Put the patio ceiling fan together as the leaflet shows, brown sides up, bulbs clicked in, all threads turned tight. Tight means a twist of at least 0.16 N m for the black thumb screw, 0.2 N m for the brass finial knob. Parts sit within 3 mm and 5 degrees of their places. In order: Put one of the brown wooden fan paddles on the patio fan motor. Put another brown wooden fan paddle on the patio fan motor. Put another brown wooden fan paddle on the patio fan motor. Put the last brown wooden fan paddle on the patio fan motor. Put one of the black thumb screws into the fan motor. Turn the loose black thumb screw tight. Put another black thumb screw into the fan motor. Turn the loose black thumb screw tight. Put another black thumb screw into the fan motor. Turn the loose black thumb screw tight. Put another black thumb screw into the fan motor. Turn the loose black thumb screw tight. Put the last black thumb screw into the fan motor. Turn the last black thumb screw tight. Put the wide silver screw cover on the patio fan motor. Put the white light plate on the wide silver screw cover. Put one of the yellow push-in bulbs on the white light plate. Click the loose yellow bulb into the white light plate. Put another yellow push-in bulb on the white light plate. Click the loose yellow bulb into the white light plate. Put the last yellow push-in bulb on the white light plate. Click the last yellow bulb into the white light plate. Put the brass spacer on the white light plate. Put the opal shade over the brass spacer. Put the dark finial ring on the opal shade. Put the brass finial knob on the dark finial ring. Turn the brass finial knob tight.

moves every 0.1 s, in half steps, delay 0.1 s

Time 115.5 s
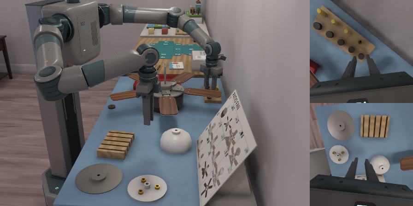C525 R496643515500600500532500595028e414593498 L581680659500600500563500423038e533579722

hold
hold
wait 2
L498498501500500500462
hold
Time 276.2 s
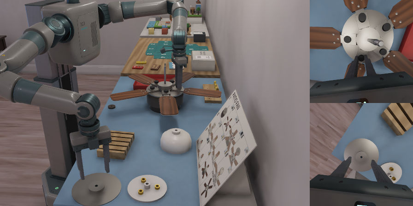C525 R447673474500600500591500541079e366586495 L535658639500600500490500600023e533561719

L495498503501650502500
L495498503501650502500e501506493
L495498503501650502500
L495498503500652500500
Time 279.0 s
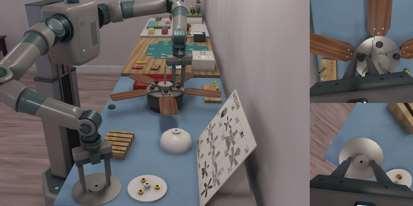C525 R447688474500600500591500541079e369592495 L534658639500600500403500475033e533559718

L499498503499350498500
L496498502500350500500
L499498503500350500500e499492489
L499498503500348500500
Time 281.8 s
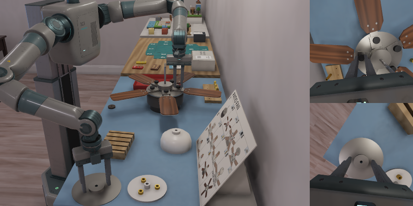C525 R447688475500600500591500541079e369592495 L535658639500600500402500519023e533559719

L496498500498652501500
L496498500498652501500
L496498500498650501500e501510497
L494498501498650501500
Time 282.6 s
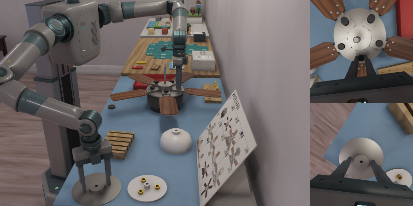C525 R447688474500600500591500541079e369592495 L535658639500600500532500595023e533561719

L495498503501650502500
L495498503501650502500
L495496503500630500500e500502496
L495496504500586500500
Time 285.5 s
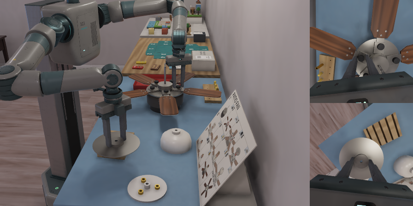C525 R466656504500600500572501570057e382591494 L534658639500600500406500465033e533559718

R582444627500458500500 L499498503500348500500
R581444630500456500500 L499498503500348500500e499492494
R581444630500456500500e636486522 L499498503499350498500
R581444630500456500500e638462526 L497498504499350498500
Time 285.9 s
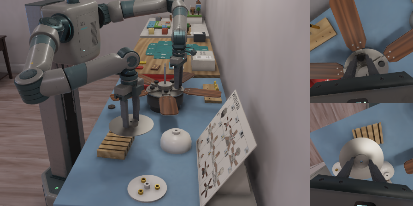C525 R480647524500600500553500585057e401595496 L535658639500600500465500406033e533557718

R581446630500456500500e638442530 L496498502500350500500
R581446630502458499500e635444538 L497500504500350500500
R583448629502458499500e635436547 L498498501500350500500
R583448629502458499500e633444557 L499498503500350500500
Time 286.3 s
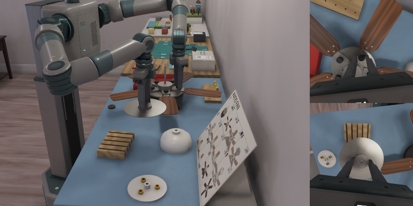C525 R493638545499600500530501595057e424588501 L534658639500600500547500412033e533555717

R583448629500456500500e633440568 L499498503500382500500
R582448632499456498500e629438576 L499498503500430500467
R574454620499460498500e613444575 L499498503500502500500
R560460600499466498500 L496498502500570500500
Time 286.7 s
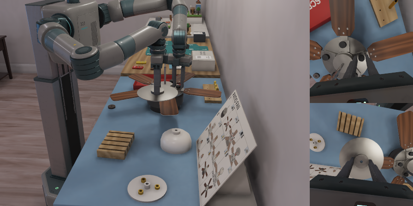C525 R507631566499600500506500600057e445578511 L535658639500600500593500462023e533554716

R541474569502478499500 L496498502500616500500
R522482538502488499500 L496498502500640500500e503516505
L496498502500648500500
L496498502500650500500e502510499
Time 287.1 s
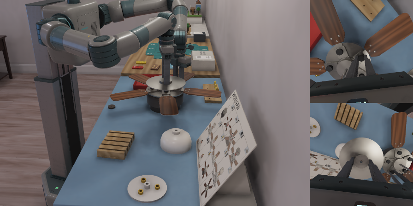C525 R515626580499600500491500600057e457572520 L535658639500600500564500423022e533555717

L496498502500650500500
L496498502500650500500
L496498502500652500500e502512504
L496498502500652500500
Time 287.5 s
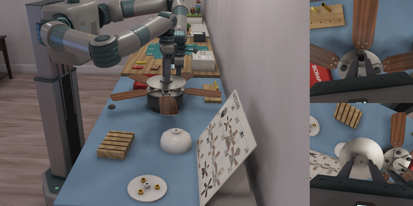C525 R516626580500600500490500599057e457572520 L535658639500600500484500401021e533557717

L496498502500652500500
L496498502500650500500e501508502
L496498502500650500500
L496496502500650500500
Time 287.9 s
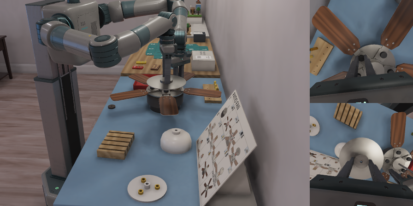C525 R516626580500600500490500599057e457572520 L535658639501600500415500447021e533558718

L496496502500652500500e501508497
L496496502500652500500
L496496502500652500500
L496496500500650500500
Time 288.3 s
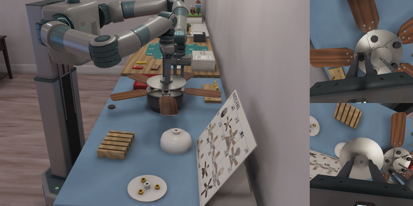C525 R516626580500600500490500599057e457572520 L535658639500600500404500529021e533559719

L496496500500650500500e501508497
L496496500500650500500
L496496500500650500500
L496496502500652500500e501508497
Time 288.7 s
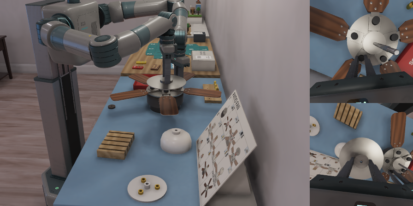C525 R516626580500600500490500599057e457572520 L535658639500600500459500591021e533560719

L496496502500652500500
L496496502500652500500
L496496502500650500500e500502496
L496496502500650500500
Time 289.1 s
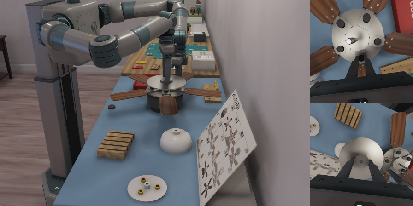C525 R516626580500600500490500600057e457572520 L535658639500600500542500591021e533562720

L496496502500650500500
L496496502500630500500
L496496502500586500500
hold
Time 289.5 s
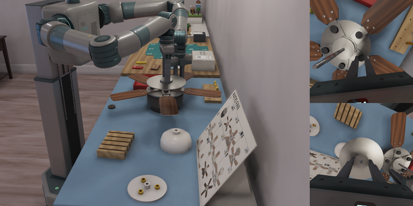C525 R516626580500600500490500600057e457572520 L535658639500600500595500531021e533562720

hold
hold
hold
L496496502500452500512e500496491
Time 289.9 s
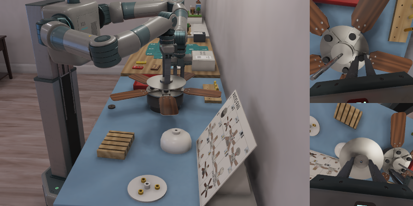C525 R516626580500600500490500599057e457572520 L535658639500600500599500513021e533563720

L496496502500404500500
L496496502500368500500
L498498501500356500500e500498496
L498500501500352500500
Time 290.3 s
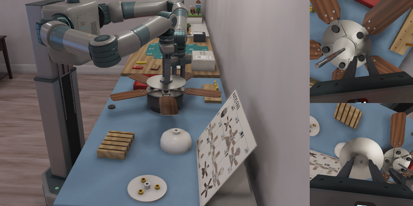C525 R515625580500600500490500599057e457572520 L534658639500600500586500551033e533562720

L498498501500350500500
L498498501500350500500e500498496
L498498501500350500500
L498498501500350500500e500496496
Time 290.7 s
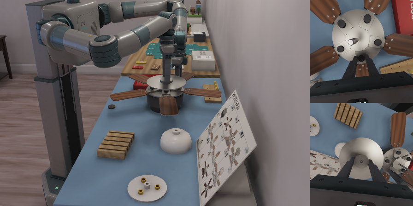C525 R516626580499600500490500599057e457572520 L534658639500600500520500598033e533561719

L498498501500350500500
L498498501500350500500e500496496
L498498501500350500500
L498498501500350500500e499492494
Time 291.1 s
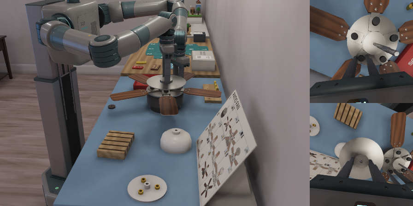C525 R516626580500600500490500599057e457572520 L534658639500600500440500580033e533560719

L498498501500350500500
L498498501500350500500
L498498501500358500500
L498498501499396498500
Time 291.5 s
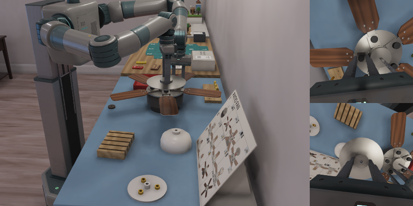C525 R516626580500600500490500599057e457572520 L534658639500600500400500507033e533559718

L498498501499450498467
L498498501499524498500e500500496
L496498502500586500500
L496498502500626500500
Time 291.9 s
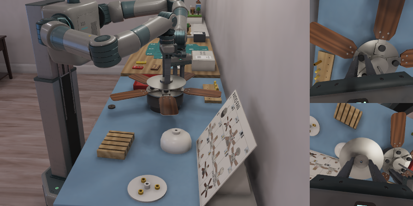C525 R516626580500600500490500599057e457572520 L535658639500600500405500470023e533559718

L496498502500642500500e501508497
L496498502500648500500
L496498502500650500500
L496498502500650500500e501506497
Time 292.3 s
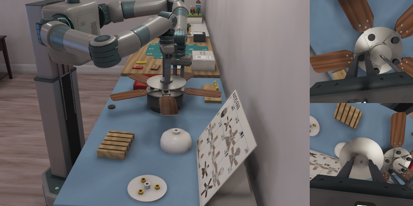C525 R516626580500600500490500599057e457572520 L535658639500600500409500542023e533559719

L496496502500650500500
L496496502500650500500
L496496502500650500500
L496496502500650500500e501508497
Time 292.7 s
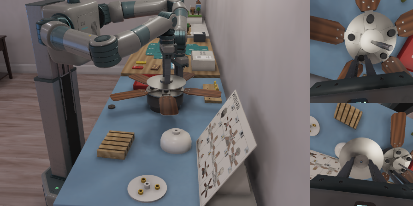C525 R516626580500600500490500600057e457572520 L535658639500600500471500596023e533560719

L496496502500650500500
L496496502500650500500
L496496502500652500500e501508497
L496496502500652500500
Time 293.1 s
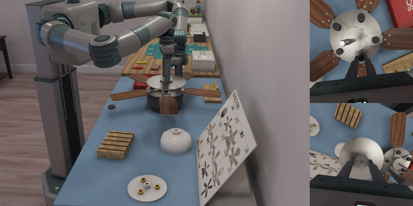C525 R516626580500600500490500599057e457572520 L535658639500600500552500585023e533561719

L496498502500646500500
L498498501500608500500
hold
hold
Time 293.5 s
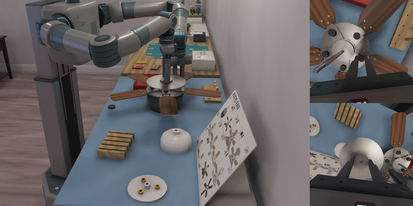C525 R516626580500600500490500599057e457572520 L535658639500600500597500524023e533562720

hold
hold
hold
L496498500500502500517
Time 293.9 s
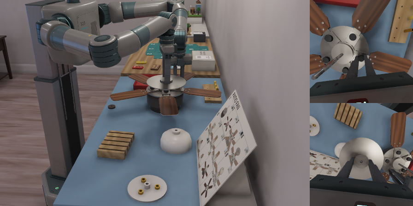C525 R516626580500600500490500599057e457572520 L535658639500600500599500514021e533562720

hold
hold
L498498501
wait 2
R501492515 L502482504500498500500
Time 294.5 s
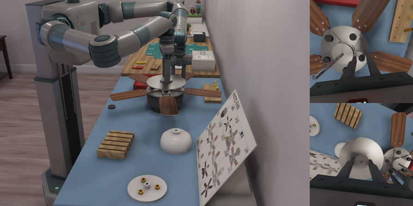C525 R516626580500600500490500600057e457572520 L534658639500600500599500513038e533563719

R507482539 L504452509500496500500e496470511
R514468573e546466547 L517422532500482500500e491450533
R522456607e563444568 L536404567500460500500
R524452617 L556402600500438500500
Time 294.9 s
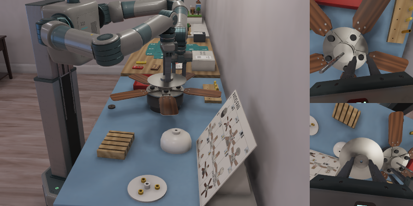C525 R517624585499600500490499599057e461570523 L535652640500600501599500516038e533558721

R520456608 L569410622500424500500
R514468577 L575420635500416500500
R506480541 L578428638500414500500e462474613
L572438625500420500500
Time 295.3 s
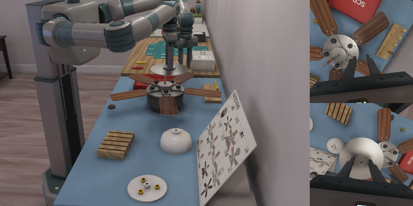C525 R520617603499600500490500599057e470563535 L546637659500600500585500552038e528551740

L557450603502432499500
L539466572502452499500
R497498499 L521482541
hold
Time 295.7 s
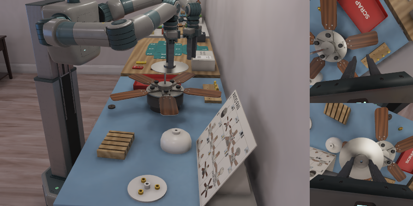C525 R521616604500600500490500600057e471562537 L556629677500600500558501581038e522548754

hold
hold
L497496499500500500500
hold
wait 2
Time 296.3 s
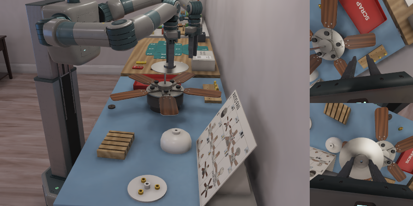C525 R521616605499600500490500600057e471562537 L558628679500600500554500584038e522548756

R496498497 L496498497
L496498495
hold
hold
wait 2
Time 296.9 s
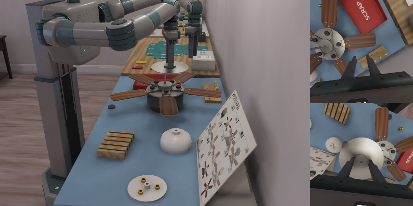C525 R521616604500600500490500599057e471562537 L557628679500600500554500584038e522548755

R493498528
R491498560
R488500596499500498500
R486500620
R485500633
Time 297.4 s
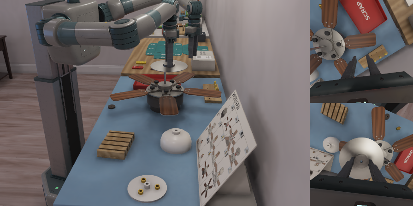C525 R520616612500600500490500600057e475562542 L557628678500600500554500584038e522548755

R484500636
R484500627
R484502611
R488510578
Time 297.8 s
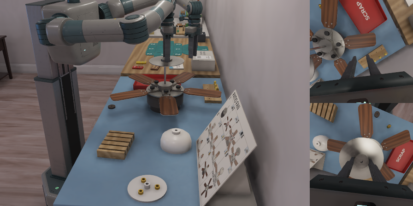C525 R518617634500600499490501600057e483561557 L558628679500600500554500584038e522548755

R492520544
R494530516
R496534502
R497536499
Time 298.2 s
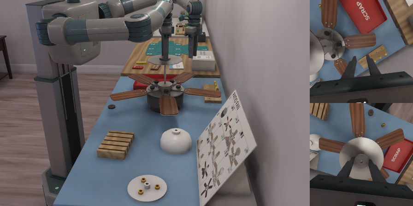C525 R517620644500600500490500600057e486562565 L557628679500600500554500584038e522548755

R497536499
R496536502
R496534500
R497524499
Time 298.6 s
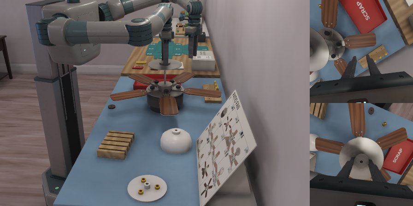C525 R517626644500600500490500600057e486566565 L557628679500600500554500584038e522548755

hold
hold
hold
hold
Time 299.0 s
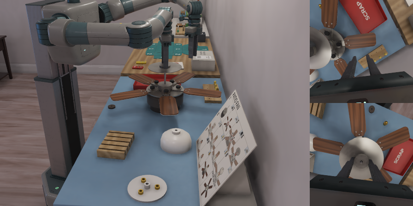C525 R517630644500600500490500600057e486568565 L557628679500600500554500584038e522548755

R497520499
R497546499
R496570497
R496580497
R496582497
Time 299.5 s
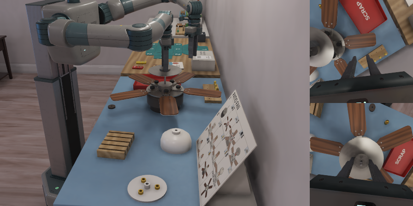C525 R517636644500600500490500600057e486572565 L557628679500600500554500584038e522548755

R496580500
R496566500
R496550500
R497530499
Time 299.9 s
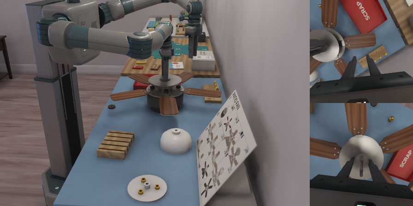C525 R517649644500600500490500600057e486580565 L557628679500600500554500584038e522548755

R497514499500500500523
hold
hold
hold
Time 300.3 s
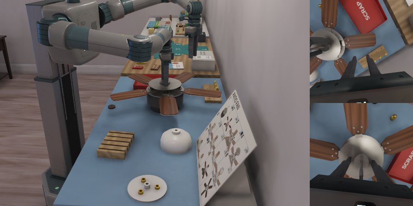C525 R517653644500600500490500600080e486583565 L557628679500600500554500584038e522548755

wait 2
R497468499 L521516503498500496500
R497438499 L550536507497502493500
R497408499 L586562515491504486500
R497394499 L611582521488506484497e511552499
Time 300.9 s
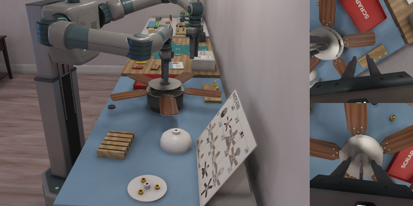C525 R517650644501600500490500600080e486580565 L561630679501600499554500584038e522549755

R497384499 L628594524486506480500
R496382495 L631594525488506479497
R492390473500504500500 L614580521489504481500
R487406444500510500500 L589562516491504485500
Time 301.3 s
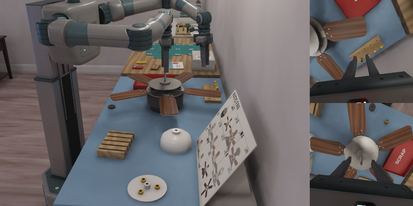C525 R517632644501600500490500600080e486570565 L580645683509599492557501582034e524558755

R482440400500520500500 L555538509494502487500
R476474365501528502490
R472506343501534502500
R471522335501536502491
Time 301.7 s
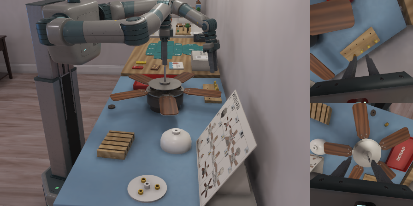C525 R515620631501600500499500600070e481563553 L592653685516598488558500581034e525564754

R471532335500536500500e415524376
R472538336498536501494e409526382 L498498501
R472540336498534501500e404528390
R472544336498534501494e399530397
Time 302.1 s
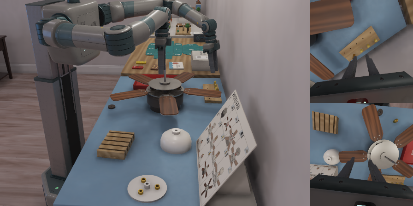C525 R511625604501600500520500598055e467567531 L592653685517598488558500581034e525565754

R472546336500534500500e392530403
R473546336500536500495
R473546338500536500500
R473550338498536501495
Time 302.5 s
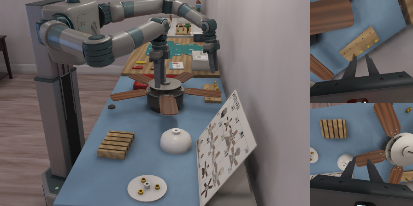C525 R507632577500600500538500592044e450571514 L592653685517598488558500581034e525565754

R473550338498534501500
R473552338498534501497
R473552340497534499500
R473554340497534499500e415518465
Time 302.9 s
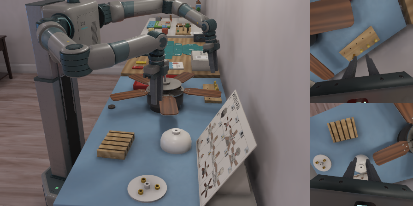C525 R504641551500600500556500583036e433576504 L592653685517598488558500581034e525565754

R473554340497534499500e425512471
R473554340499534498500
R472556343500534500500
R472556343500534500500
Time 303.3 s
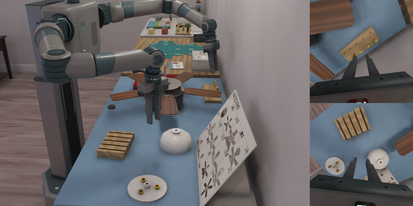C525 R500650524500600500571500571036e419579498 L592653685517598488558500581034e525565754

R475556344497534499500
R475558344497534499500
R476558346497534499500
R475560353497532499500
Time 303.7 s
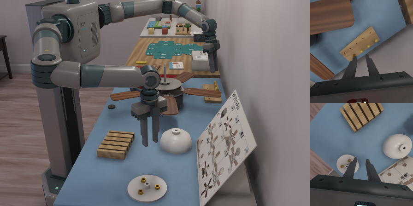C525 R497660499500600501583500556036e412582496 L592653685517598488558500581034e525565754

R480552377497526499500
R483542408497520499500
R491526447
hold
